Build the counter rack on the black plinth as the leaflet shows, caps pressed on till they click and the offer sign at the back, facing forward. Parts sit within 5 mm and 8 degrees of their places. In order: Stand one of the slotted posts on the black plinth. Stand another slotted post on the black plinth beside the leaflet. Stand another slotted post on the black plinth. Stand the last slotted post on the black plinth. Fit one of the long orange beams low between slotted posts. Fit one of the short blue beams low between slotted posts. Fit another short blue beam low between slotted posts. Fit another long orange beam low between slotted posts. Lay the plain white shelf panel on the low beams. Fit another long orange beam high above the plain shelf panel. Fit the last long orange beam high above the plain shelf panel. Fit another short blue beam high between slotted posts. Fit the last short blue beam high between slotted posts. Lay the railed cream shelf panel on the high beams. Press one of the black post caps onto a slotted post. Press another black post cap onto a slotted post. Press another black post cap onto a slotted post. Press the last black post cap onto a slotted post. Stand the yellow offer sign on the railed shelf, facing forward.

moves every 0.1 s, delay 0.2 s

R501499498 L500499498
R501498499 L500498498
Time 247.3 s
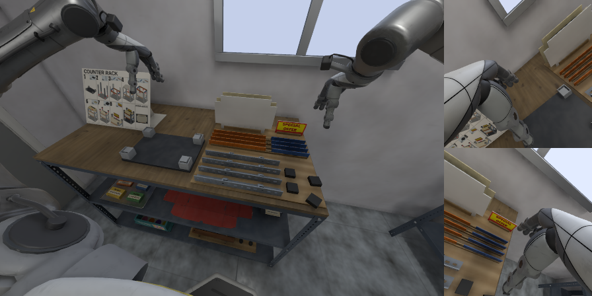C542 R579560356500600500533500594104t509490633i525612635m507613635r489613631e632536277 L436544378500600500467500406104t509510633i525388635m507387635r489387631e366535304 E520542

R501495499e499497501 L501495498e502498503
R500491499e499492501 L501490498e502493504
R500486498e500487501 L500485498e501489503
R500482498e500484501 L500481498e501485503
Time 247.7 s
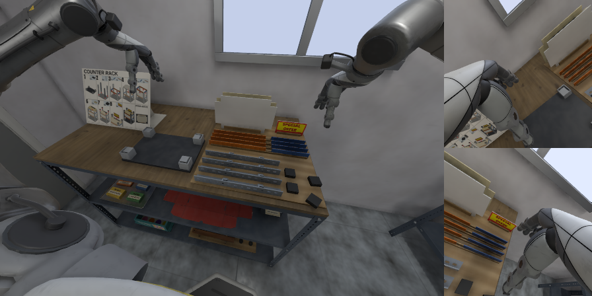C543 R579559356500600500533500594104t509490633i525612635m507613635r489613631e632536277 L436543378500600500467500406104t509510633i525388635m507387635r489387631e366535304 E520542

R501478498e499481501 L500479498e502482504
R501474499e499478501 L501475499e503481505
R501474499e499478501 L501473499e503481506
R501475498e499478501 L500474498e502481505
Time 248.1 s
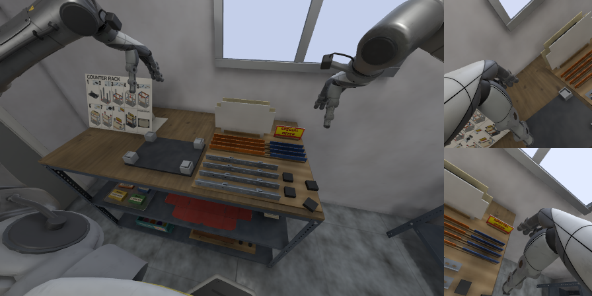C542 R578559356500600500533500594104t509490633i525612635m507613635r489613631e632536277 L436543378500600500467500406104t509510633i525388635m507387635r489387631e366535305 E520542

R500476498e499478501 L500475498e501479503
R500476498e499478501 L500477498e501479503
R500477499e499479501 L501476498e501479503
R501477499e500479501 L501477498e502480503
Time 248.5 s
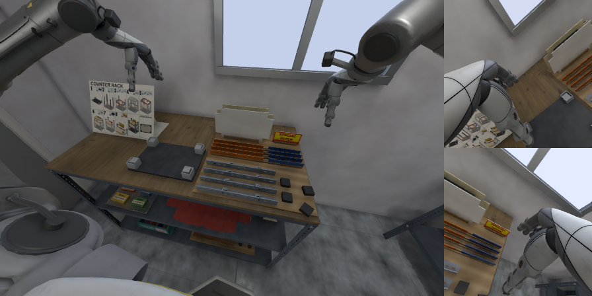C542 R578558356500600500533500594104t509490633i525612635m507613635r489613631e632537277 L436542378500600500467500406104t509510633i525388635m507387635r489387631e367536305 E520542

R501478498e500480501 L501478498e502481503
R501479498e500480501 L500479498e501482503
R501476498e499478501 L500476498e502480504
R501478499e499479501 L500477498e501480503
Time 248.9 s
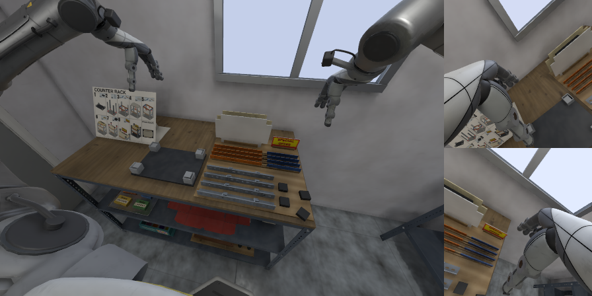C542 R578558355500600500533500594104t509490633i525612635m507613635r489613631e632536277 L436542378500600500467500406104t509510633i525388635m507387635r489387631e367536305 E520542

R501477498e499479501 L500477498e502480503
R500480498e499482501 L501480498e501482503
R501478498e499481501 L501478498e502482504
R501480499e499482501 L501480498e502483504
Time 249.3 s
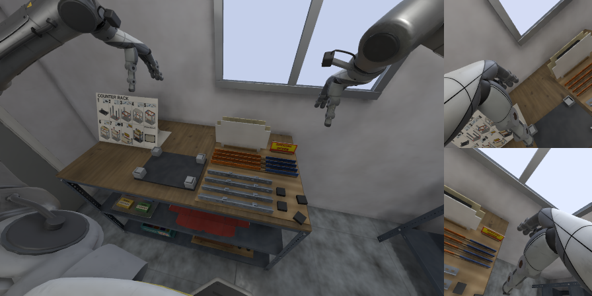C542 R579558355500600500533500594104t509490633i525612635m507613635r489613631e632536276 L436542378500600500467500406104t509510633i525388635m507387635r489387631e367536305 E520542

R501481499e500483501 L500481498e501484503
R500479498e499481501 L500478498e502482504
R500479498e499481501 L500478498e502482504
R501480498e499482501 L500479498e502484504
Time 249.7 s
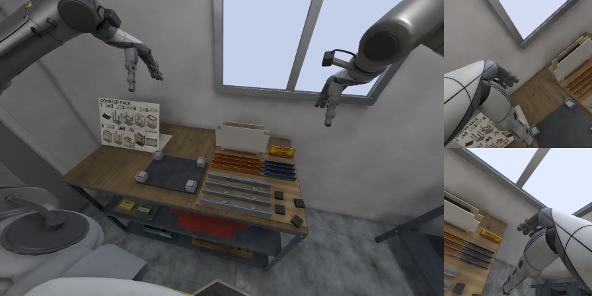C542 R579558356500600500533500594104t509490633i525612635m507613635r489613631e632537276 L436542378500600500467500406104t509510633i525388635m507387635r489387631e367536305 E520542

R501481498e500483501 L501482498e502485504
R501480499e500482501 L501481499e501483504
R501479498e500480501 L501478498e501481503
R500477498e499479501 L500476498e501480503
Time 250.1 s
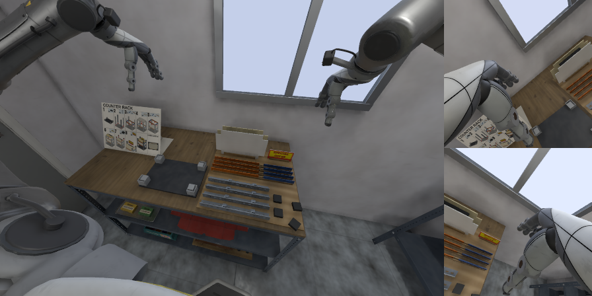C542 R579557356500600500533500594104t509490633i525612635m507613635r489613631e632536276 L436542378500600500467500406104t509510633i525388635m507387635r489387631e367536305 E520542

R501477498e499479501 L500476497e502481504
R501478498e499480501 L500478497e502482504
R501480498e500481501 L501480498e502482503
R500480498e499481501 L501480499e502482504
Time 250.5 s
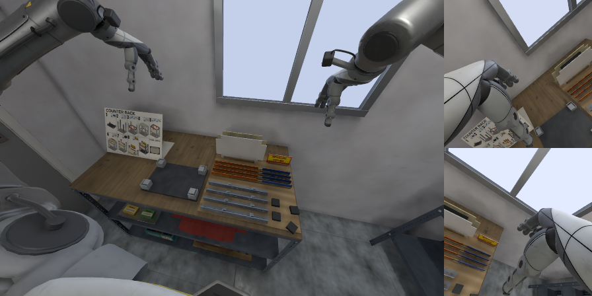C542 R579558355500600500533500594104t509490633i525612635m507613635r489613631e632536276 L436542378500600500467500406104t509510633i525388635m507387635r489387631e367536305 E520542

R501480499e499482502 L501479498e502483504
R501481499e500482501 L500481498e501483503
R501485498e500484501 L500485498e499483501
R500490498e500489501 L500490498e500488501
